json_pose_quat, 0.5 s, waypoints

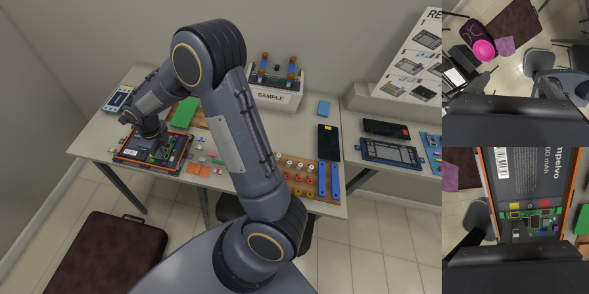R 485 -113 37, 0 0 -100, 64 -77 0, 13. L 276 406 365, 0 0 -100, 0 -100 0, 110. Base. Head -36 56. Camera 30 -41 674, 46 -33 -83, -59 -81 0
{"right": {"position": [0.485, -0.113, 0.037], "rotation": [0.000, -0.941, -0.339, 0.000], "gripper": 0.013}, "left": {"position": [0.276, 0.406, 0.365], "rotation": [0.001, 1.000, 0.000, -0.001], "gripper": 0.110}, "base": [0.000, 0.000, 0.000], "head": [-0.631, 0.970]}

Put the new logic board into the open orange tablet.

{"right": {"position": [0.484, -0.111, 0.029], "rotation": [0.011, -0.941, -0.338, 0.008], "gripper": 0.000}, "base": [0.000, 0.000, 0.001]}
